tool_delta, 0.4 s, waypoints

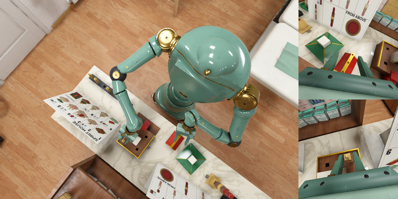R -166 1190 -81, -39 76 -52, -80 0 60, 30. L 199 1163 -84, -23 67 -71, -95 0 30, 58. Base. Camera 2166, 0 99 16, 100 0 0

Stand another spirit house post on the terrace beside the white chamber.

R518507456500499500500 L500500500 B500500500
